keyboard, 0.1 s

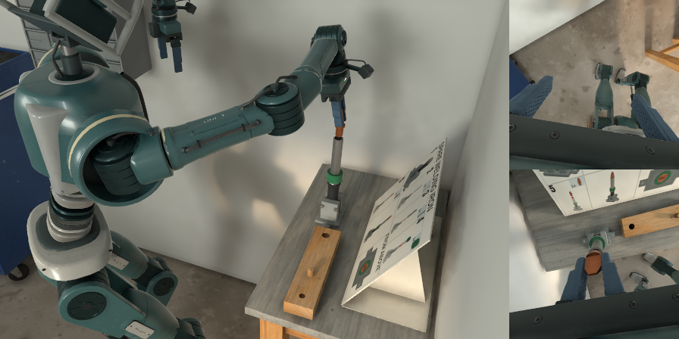R 210 573 1054, 19 98 -7, -38 1 -92, 20. L -248 498 1278, 0 100 0, 48 0 -88, 110. Base. Camera 894, -1 57 82, 100 1 0

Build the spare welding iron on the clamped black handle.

R> f3 w1 x19
